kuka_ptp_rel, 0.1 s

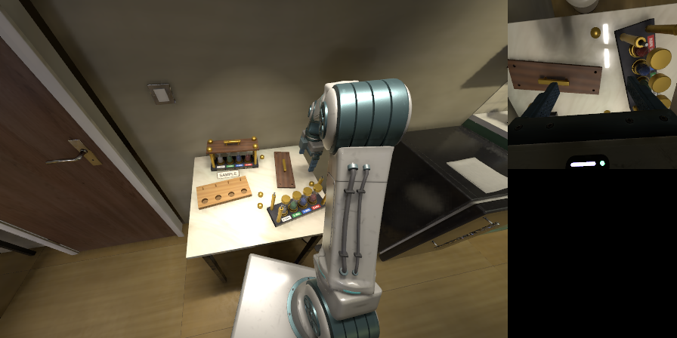R joints -23 26 -21 99 11 57 66, 561 58 174, -1 -1 -100, -93 -37 1, 100. Torso joints 503. Base. Head 13 48. Camera 1 167 693, 65 15 -74, 22 -98 0

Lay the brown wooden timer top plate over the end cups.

PTP_REL {A1 -0.87, A2 2.93, A3 0.12, A4 -3.22, A5 0.85, A6 0.36, A7 3.22}
